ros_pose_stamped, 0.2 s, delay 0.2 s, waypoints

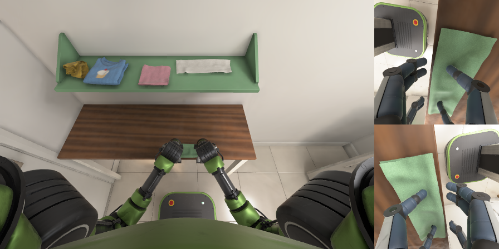R 375 -73 819, -3 7 -100, -100 6 4, 37, tips 0 -28 146, 12 26 146, -12 27 147. L 375 54 818, -3 -7 -100, 100 5 -3, 37, tips 0 28 145, 12 -27 146, -12 -27 146. Base. Camera 100 0 1617, 52 0 -85, 0 -100 0
right_pose: {position: {x: 0.3748, y: -0.0727, z: 0.8188}, orientation: {x: -0.685, y: 0.727, z: 0.037, w: 0.012}}
right_gripper: {position: 0.0369}
right_thumb: {thumb_x: 0.0000, thumb_y: -0.0276, thumb_z: 0.1456}
right_index: {index_x: 0.0115, index_y: 0.0264, index_z: 0.1464}
right_middle: {middle_x: -0.0115, middle_y: 0.0265, middle_z: 0.1466}
left_pose: {position: {x: 0.3749, y: 0.0543, z: 0.8182}, orientation: {x: 0.690, y: 0.723, z: -0.036, w: 0.012}}
left_gripper: {position: 0.0372}
left_thumb: {thumb_x: 0.0000, thumb_y: 0.0278, thumb_z: 0.1453}
left_index: {index_x: 0.0115, index_y: -0.0265, index_z: 0.1464}
left_middle: {middle_x: -0.0115, middle_y: -0.0265, middle_z: 0.1465}
base: {forward: 0.0000, left: 0.0000, turn_left: 0.000}

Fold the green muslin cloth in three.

right_pose: {position: {x: 0.3559, y: -0.0728, z: 0.8105}, orientation: {x: -0.684, y: 0.723, z: -0.034, w: 0.086}}
right_gripper: {position: 0.0366}
right_thumb: {thumb_x: 0.0000, thumb_y: -0.0280, thumb_z: 0.1455}
right_index: {index_x: 0.0115, index_y: 0.0267, index_z: 0.1463}
right_middle: {middle_x: -0.0115, middle_y: 0.0274, middle_z: 0.1464}
left_pose: {position: {x: 0.3555, y: 0.0543, z: 0.8099}, orientation: {x: 0.688, y: 0.720, z: 0.031, w: 0.088}}
left_gripper: {position: 0.0361}
left_thumb: {thumb_x: 0.0000, thumb_y: 0.0272, thumb_z: 0.1455}
left_index: {index_x: 0.0115, index_y: -0.0264, index_z: 0.1465}
left_middle: {middle_x: -0.0115, middle_y: -0.0268, middle_z: 0.1460}
base: {forward: 0.0001, left: -0.0009, turn_left: 0.000}
